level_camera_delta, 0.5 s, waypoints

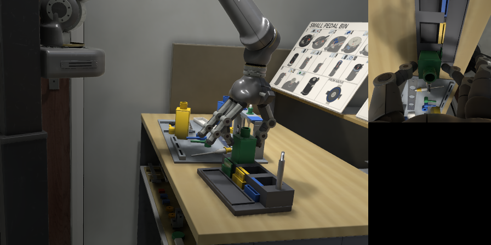R 186 295 1045, -5 100 -1, -96 -5 -28, 59, tips 0 -43 176, 30 112 167, 0 40 178, -30 115 165. Base. Camera 1234, 2 24 97, 100 -6 0

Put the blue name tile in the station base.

R500481500500500500501t500500500i500512491m500500500r500507494 B500500500
